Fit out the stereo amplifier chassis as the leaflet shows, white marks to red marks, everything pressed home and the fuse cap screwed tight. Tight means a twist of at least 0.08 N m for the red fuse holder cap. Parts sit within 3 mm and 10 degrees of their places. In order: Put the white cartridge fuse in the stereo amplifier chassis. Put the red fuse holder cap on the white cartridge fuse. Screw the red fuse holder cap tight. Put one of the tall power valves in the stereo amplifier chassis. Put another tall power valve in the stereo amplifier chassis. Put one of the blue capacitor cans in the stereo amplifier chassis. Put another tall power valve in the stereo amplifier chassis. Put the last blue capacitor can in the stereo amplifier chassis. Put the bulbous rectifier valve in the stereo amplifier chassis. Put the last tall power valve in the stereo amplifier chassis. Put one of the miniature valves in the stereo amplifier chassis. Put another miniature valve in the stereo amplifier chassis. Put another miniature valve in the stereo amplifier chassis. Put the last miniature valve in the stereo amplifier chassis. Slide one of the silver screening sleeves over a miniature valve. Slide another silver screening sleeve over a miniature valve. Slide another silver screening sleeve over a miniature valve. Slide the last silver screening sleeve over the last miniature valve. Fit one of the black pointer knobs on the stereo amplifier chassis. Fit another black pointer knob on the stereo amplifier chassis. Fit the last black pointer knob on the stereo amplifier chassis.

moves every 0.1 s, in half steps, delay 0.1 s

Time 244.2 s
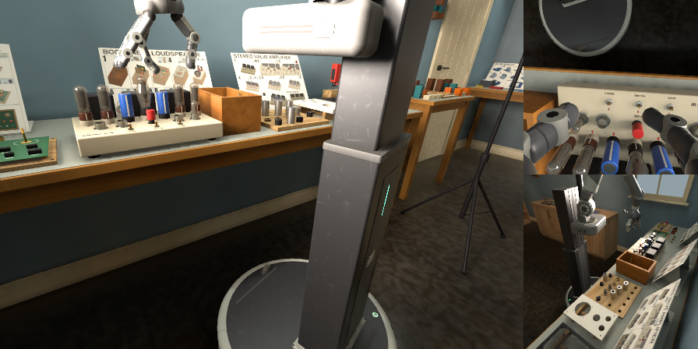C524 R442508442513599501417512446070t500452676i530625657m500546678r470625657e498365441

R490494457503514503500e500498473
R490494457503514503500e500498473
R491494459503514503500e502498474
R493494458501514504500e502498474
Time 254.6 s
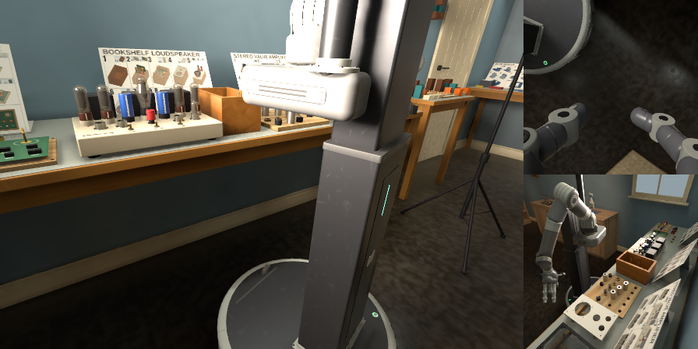C524 R622576496500600500533500595044t500465676i530625657m500533678r470622660e572422493

R500536500e499538498
R500540500e500540500
R500540500e500540500
R500540500e500540500
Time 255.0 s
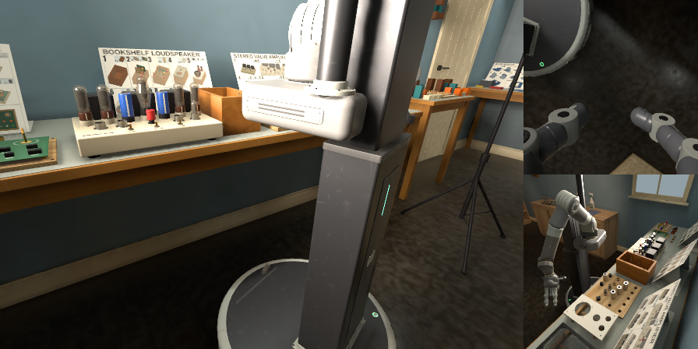C524 R622585496500600500533500595044t500465676i530625657m500533678r470622660e572431493

R500538500e499538498
R499542498e500540500
R500542500e500542500
R500542500e500542500
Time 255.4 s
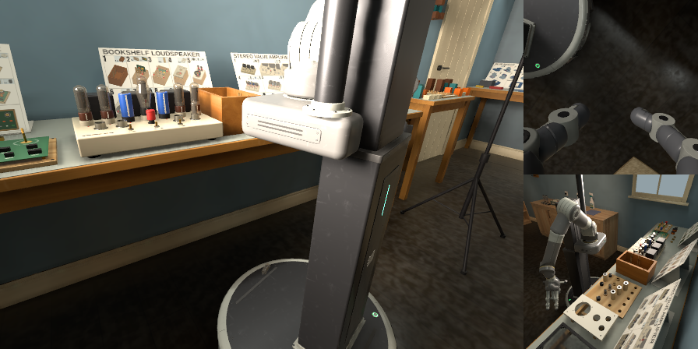C524 R622593496500600500533500595044t500465676i530625657m500533678r470622660e572440493

R500540500e500540500
R500540500e500540500
R500538500e499540498
R500542500e500542500
